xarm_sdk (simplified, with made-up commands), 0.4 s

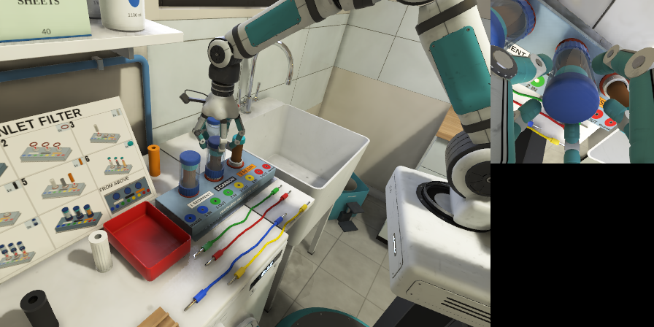R 632 -83 169, 0 0 -100, -58 -82 0, 70, tips 0 -43 147, 41 -13 146, 25 35 147, -25 35 146, -41 -13 147. Base. Camera 350 576 599, 23 -79 -57, -92 -36 14
arm.set_servo_cartesian([632.3, -82.9, 169.2, -179.9, 0.0, -35.3])
arm.set_gripper_position(377)
arm.move_thumb(0.0, -43.3, 146.6)
arm.move_index(41.0, -13.4, 146.3)
arm.move_middle(25.2, 34.7, 146.6)
arm.move_ring(-25.5, 34.6, 146.4)
arm.move_little(-40.7, -13.2, 146.8)
base.move(0.0, 0.0, 0.0)

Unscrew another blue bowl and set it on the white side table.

arm.set_servo_cartesian([632.0, -83.4, 169.0, -180.0, 0.0, -81.4])
arm.set_gripper_position(302)
arm.move_thumb(0.0, -35.2, 146.6)
arm.move_index(33.9, -11.4, 146.3)
arm.move_middle(20.1, 27.5, 146.6)
arm.move_ring(-20.3, 28.4, 146.3)
arm.move_little(-32.4, -10.2, 146.8)
